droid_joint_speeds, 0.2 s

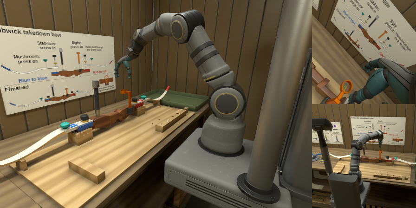R joints -9 29 -37 77 40 49 -39, 596 -120 251, 0 0 -100, 100 2 0, 70, tips 13 -1 105, 20 81 105, 5 81 105. Torso joints 581. Base. Camera -30 578 388, 50 -82 -29, -85 -53 3

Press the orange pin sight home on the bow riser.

[0.00, -0.02, -0.01, -0.06, -0.04, 0.07, 0.05, 0.12, 0.000, 0.000, 0.000, 0.000, 0.000, 0.000, 0.000, 0.000, 0.000, 0.000, 0.000, 0.000, 0.00]
